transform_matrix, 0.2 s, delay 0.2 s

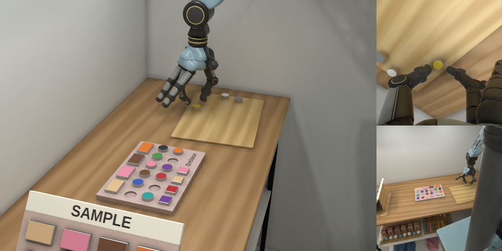R 670 -309 53, 0 0 -100, 82 57 0, 34, tips 0 -29 176, 30 125 157, 0 27 178, -30 116 165. Camera 583 1146 694, 7 -89 -46, -100 -9 3
matrix: -0.572 0.820 0.001 0.670 0.820 0.572 0.000 -0.309 0.000 0.001 -1.000 0.053; gripper: 0.034; thumb: 0.000 -0.029 0.176; index: 0.030 0.125 0.157; middle: 0.000 0.027 0.178; ring: -0.030 0.116 0.165

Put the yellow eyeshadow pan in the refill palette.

matrix: -0.572 0.820 0.001 0.668 0.820 0.572 0.000 -0.311 0.000 0.000 -1.000 0.037; middle: 0.000 0.028 0.178; ring: -0.030 0.122 0.160
